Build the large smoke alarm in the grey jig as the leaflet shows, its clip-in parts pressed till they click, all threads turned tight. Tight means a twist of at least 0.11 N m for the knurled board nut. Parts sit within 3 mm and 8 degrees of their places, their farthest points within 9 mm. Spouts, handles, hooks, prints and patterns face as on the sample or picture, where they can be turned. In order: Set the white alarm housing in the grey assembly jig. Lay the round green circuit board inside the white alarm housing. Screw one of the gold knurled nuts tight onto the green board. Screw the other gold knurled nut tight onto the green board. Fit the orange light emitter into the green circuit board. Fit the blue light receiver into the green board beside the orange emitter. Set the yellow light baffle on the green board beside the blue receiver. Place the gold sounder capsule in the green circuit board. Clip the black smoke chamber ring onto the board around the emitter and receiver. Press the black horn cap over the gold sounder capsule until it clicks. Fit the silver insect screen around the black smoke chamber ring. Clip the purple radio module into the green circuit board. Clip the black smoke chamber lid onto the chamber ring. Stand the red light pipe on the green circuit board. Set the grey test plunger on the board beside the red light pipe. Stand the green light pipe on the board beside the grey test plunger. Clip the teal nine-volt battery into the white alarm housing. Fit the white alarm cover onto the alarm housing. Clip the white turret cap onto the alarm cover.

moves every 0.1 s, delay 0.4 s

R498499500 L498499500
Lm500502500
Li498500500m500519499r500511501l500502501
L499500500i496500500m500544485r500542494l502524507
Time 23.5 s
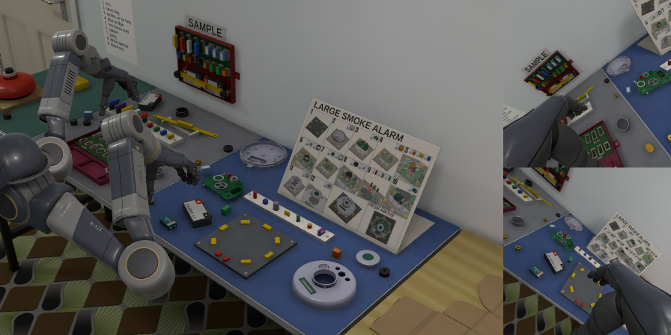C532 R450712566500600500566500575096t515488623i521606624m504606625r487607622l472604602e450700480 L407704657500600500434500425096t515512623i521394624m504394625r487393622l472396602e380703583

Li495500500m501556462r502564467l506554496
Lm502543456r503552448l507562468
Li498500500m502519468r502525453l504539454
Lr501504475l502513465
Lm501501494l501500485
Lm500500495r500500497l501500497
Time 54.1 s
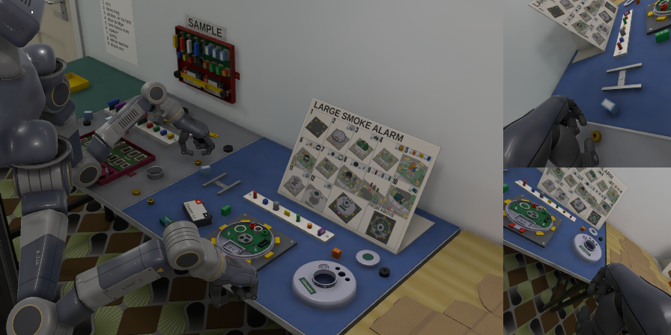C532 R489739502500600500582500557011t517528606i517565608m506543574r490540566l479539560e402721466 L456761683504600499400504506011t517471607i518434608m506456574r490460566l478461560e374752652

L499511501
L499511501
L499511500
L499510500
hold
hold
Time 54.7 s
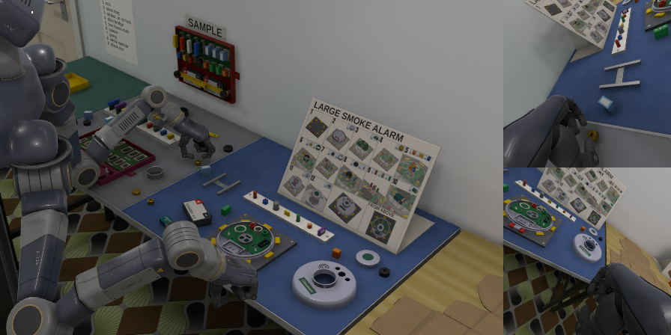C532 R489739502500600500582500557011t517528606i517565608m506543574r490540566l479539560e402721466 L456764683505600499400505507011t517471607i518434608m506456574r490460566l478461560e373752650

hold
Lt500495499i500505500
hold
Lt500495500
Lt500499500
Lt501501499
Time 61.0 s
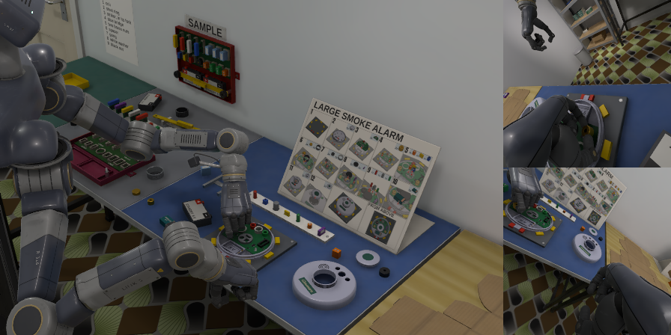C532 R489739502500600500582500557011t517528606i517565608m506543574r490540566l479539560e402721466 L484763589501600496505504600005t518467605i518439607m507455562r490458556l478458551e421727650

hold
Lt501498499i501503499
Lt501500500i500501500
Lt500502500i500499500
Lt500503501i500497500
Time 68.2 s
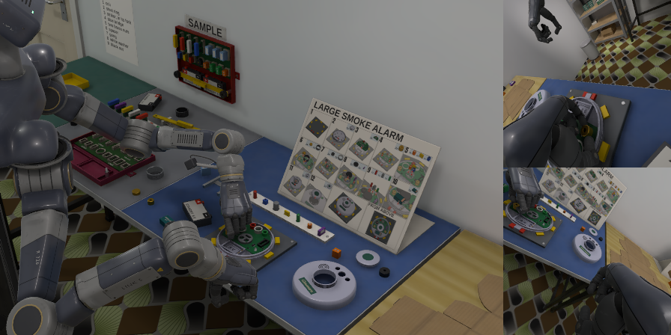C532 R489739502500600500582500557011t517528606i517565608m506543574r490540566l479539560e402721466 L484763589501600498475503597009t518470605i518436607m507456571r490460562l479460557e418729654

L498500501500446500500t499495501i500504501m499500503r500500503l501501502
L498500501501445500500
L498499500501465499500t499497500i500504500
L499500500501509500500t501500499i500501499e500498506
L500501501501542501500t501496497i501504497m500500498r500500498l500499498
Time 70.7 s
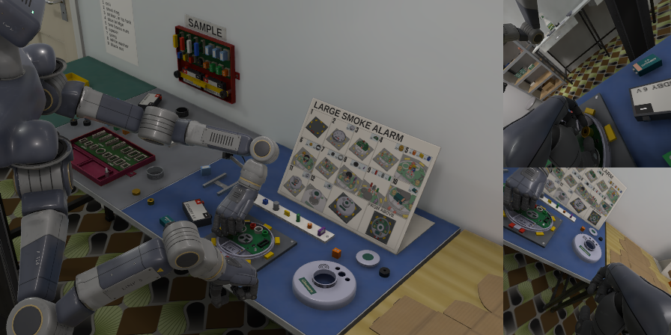C532 R489739502500600500582500557011t517528606i517565608m506543574r490540566l479539560e402721466 L483763588497600497565504576009t517470606i518436607m506456569r491460562l479461555e435710636

L499499501499447499500r500500502l500500501
L498498500499445500500
L498499500500446500500
L498499501500447499500e470524503
L498499501499447499500t501501500
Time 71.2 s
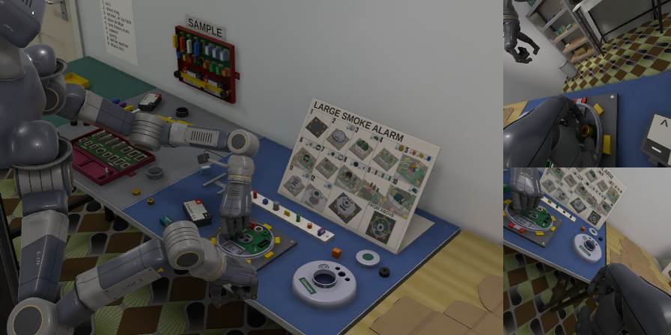C532 R489739502500600500582500557011t517528606i517565608m506543574r490540566l479539560e402721466 L484764589500600497508503600010t517470606i518436607m506456574r490460565l479461559e425722651

L498500500499448499500
L497500500500448500500t500499500i500501500
L497500500501447500500t500495500i501505500
L498500501501447500500
L499500501501478500500t500497500e509497488
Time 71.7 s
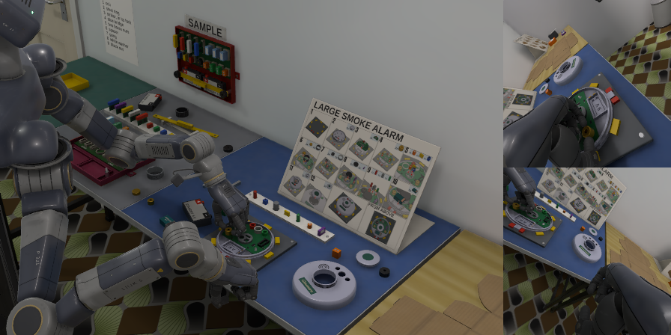C532 R489739502500600500582500557011t517528606i517565608m506543574r490540566l479539560e402721466 L484763589503600498419504559009t518470606i518436607m506456574r491460566l479461559e407738655

L499500500501521500500t501499499i500501499
L500501502501547501500t501496497i501504497m500500497r500499498l500500498
L499501501501555500500t501493496i501507496r500500497l501500497
L500500500500555500500m500500497
L500500499500554501500m500500497r499500497l501499497
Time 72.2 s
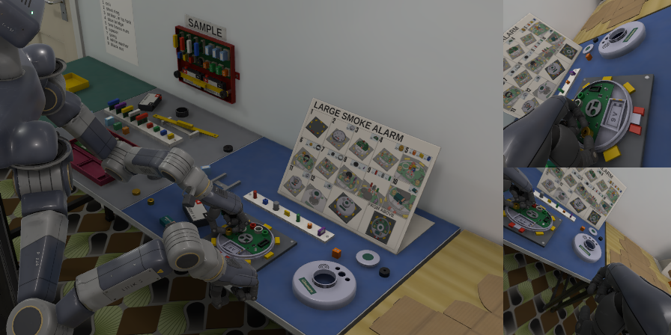C532 R489740501500600500582500557011t517528606i517565608m506543574r490540566l479539560e402721466 L483763589504600500400504498005t517468607i518439608m506456574r491460566l479461559e407742644

L500500499500554501500t499492497i501509496m500500497r499500497
L499500499500555501500m500500497l500500498
L499500499499556501500m500500497r500500497l500500498
L498500499499556501500t500492497
L498500499499553500500t500496498i501504498m500500499r500500499
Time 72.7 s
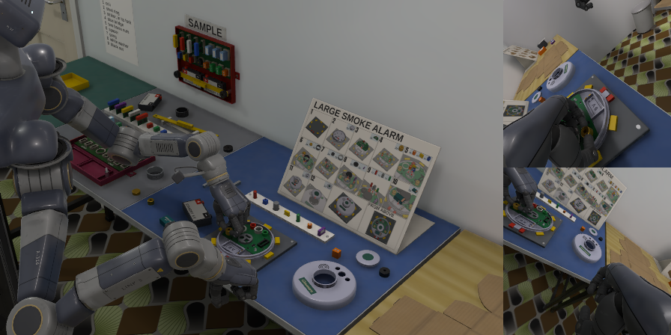C532 R489739502500600500582500557011t517528606i517565608m506543574r490540566l479539560e402721466 L484763589502600498443503582004t519467605i518439607m506456570r490460562l479460556e409737656

L498500498499549501500t500501500i500500499m500500502r500500502l500500501
L497499498499538501500t500502500i500498500r500500502
L497499499500505500500t500503500i500497500e504494496
L498499500500473500500t500502500e484520529
L498499503500456500500
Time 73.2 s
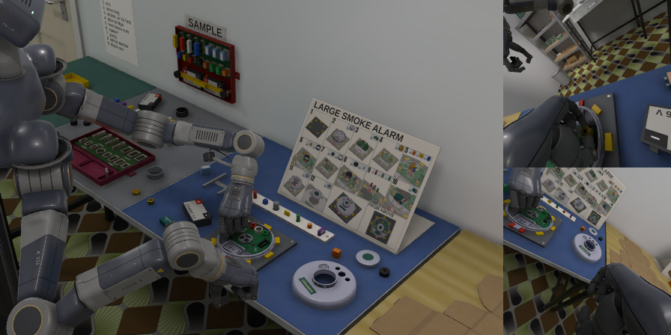C532 R489740502500600500582500557011t517528606i517565608m506543574r490540566l479539560e402721466 L484763589499600497538503592004t518467606i518439607m506456566r490460559l479460553e428719648

L498498503500449499500
L499498501500446499500m500500501r500500501l501500501
L499498499499447500500
L498499499499448500500
L498499500500448499500
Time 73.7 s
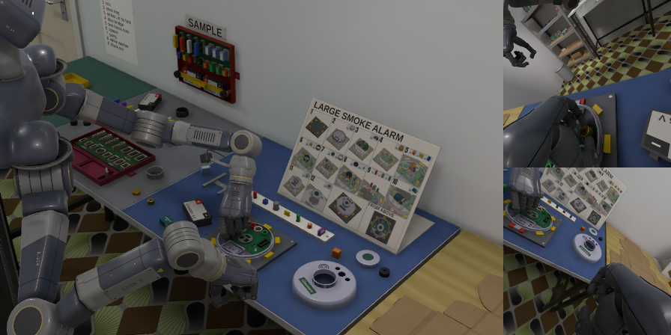C532 R489739502500600500582500557011t517528606i517565608m506543574r490540566l479539560e402721466 L484764589499600497514503599009t518470606i518436607m506456568r490460561l478460555e427720651

L498499501500448499500
L498499501500448499500
L498500501500447500500t499496501i500504501m500500505r500500504l500501504e500508475
L498500500500446500500
L498500500501462500500t499498501i500504501
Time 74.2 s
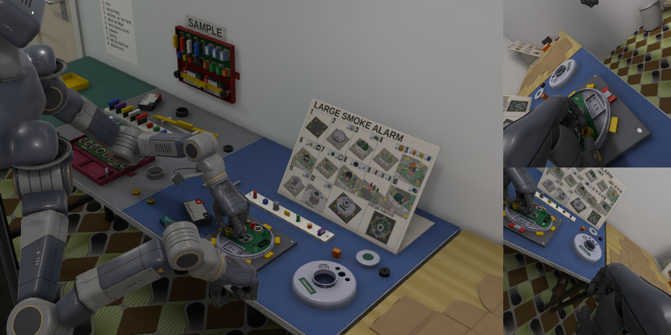C532 R489739502500600500582500557011t517528606i517565608m506543574r490540566l479539560e402721466 L484763589503600498424504565009t518470606i518436607m506456569r490460562l479460556e409737657

L498500500501504500500t500499499i500501499
L499500501501539501500t501496497i501504497m500500498r500499498l500500498e493498524
L499500502501552500500t501492495i501507495m500500497r500500497l501500497
L500500501500553500500m500500497
L500500500500553500500t500491496i501509496m500500497r500500497l501499497
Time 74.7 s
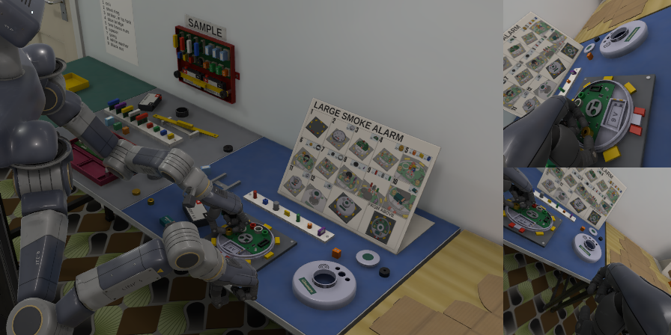C532 R489740501500600500582500557011t517528606i517565608m506543574r490540566l479539560e402721466 L483763589504600500400504493005t517468607i518438608m506456574r490460566l479461559e408741645

L500500499500553501500m500500497r500500497
L500500499500553501500m500500497l500500498
L500500499499554501500i502509496m500500497r500500497l500500498
L499500499499554501500
L499500499499554500500t500493497i501507497m500500498
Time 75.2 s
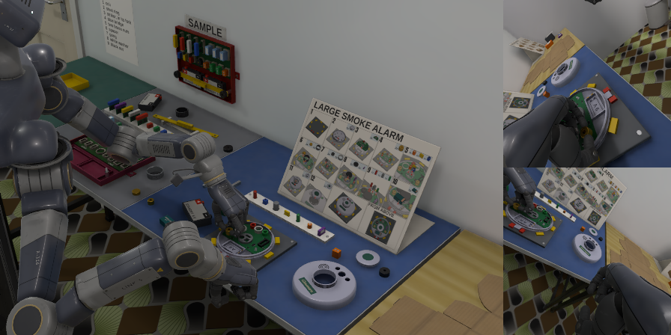C532 R489739502500600500582500557011t517528606i517565608m506543574r490540566l479539560e402721466 L483763589503600498435503576005t518467606i518438607m506456570r490460562l479460556e408737657

L498500498499552500500t500498499i500502499m500500501r500500501
L498500498500548501500t500501500i500499500l500500501
L498499498500535501500t500502500i500498500
L498498498499517500500t499503501i499497500
Lt499502500
